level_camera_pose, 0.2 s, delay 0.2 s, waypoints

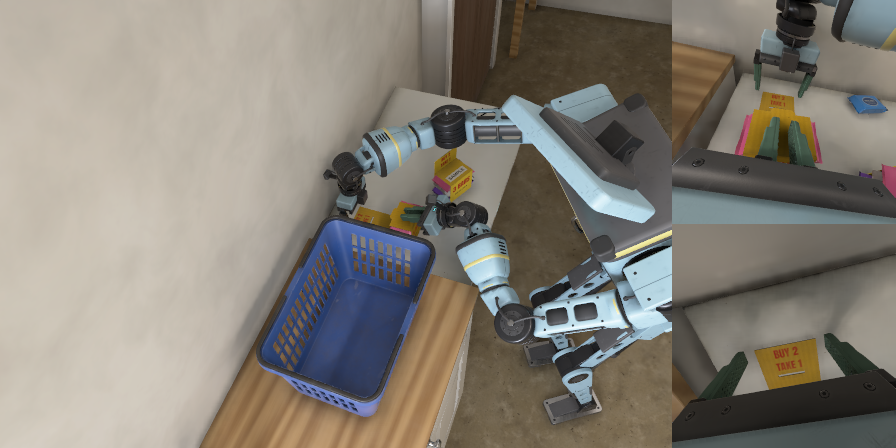R -125 1541 1138, -1 100 -1, 39 1 92, 107. L 32 1470 1070, -79 45 42, 47 -1 88, 14. Base. Camera 1566, -9 81 58, 99 12 0
R469885535499600499539501592107 L508868518421545542547499588014 B500500500

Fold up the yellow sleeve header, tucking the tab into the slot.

R469889535500600499539501592107 L508868518422546542547499588014
